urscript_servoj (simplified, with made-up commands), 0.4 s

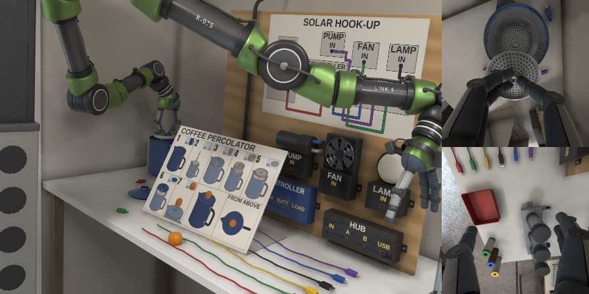R joints 42 59 31 -29 -117 -51, 542 -690 1061, 0 2 -100, 100 4 1, 126, tips 0 -75 146, 12 74 147, -12 74 147. L joints 27 17 91 27 -77 140, 600 404 1006, 0 0 -100, 97 -26 0, 4, tips 0 11 145, 12 -10 147, -12 -11 147. Torso joints 761. Base. Camera -375 -1247 1382, 59 78 -22, 81 -59 7
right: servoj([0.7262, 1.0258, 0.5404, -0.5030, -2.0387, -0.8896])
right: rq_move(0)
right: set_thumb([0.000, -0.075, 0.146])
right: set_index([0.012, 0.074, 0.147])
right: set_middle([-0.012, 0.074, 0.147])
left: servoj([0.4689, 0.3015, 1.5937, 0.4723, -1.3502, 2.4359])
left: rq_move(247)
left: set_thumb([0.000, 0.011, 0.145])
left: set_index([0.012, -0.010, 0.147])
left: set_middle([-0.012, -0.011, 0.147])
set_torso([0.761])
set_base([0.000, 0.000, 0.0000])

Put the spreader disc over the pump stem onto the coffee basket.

right: servoj([0.7250, 1.0256, 0.5416, -0.5023, -2.0418, -0.8878])
left: servoj([0.5260, 0.3665, 1.4842, 0.5055, -1.3369, 2.3654])
left: rq_move(255)
left: set_thumb([0.000, 0.007, 0.144])
left: set_index([0.012, -0.007, 0.145])
left: set_middle([-0.012, -0.006, 0.145])
set_base([0.000, 0.000, 0.0001])
